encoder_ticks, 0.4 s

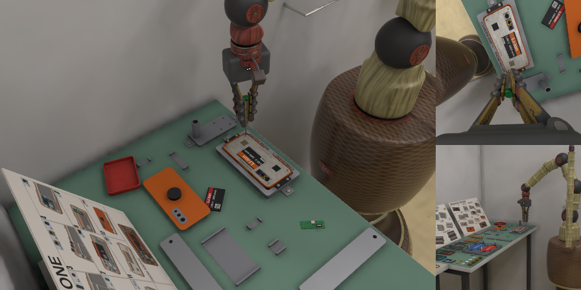R joints 9 -9 28 109 0 52 94, 449 -67 940, -1 0 -100, 97 -23 -1, 10. Torso joints 95. Base. Camera 843 512 1567, -33 -61 -72, -86 51 -4
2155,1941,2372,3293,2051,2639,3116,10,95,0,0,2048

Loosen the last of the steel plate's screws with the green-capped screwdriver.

2154,1944,2374,3292,2046,2636,2506,0,94,0,0,2048
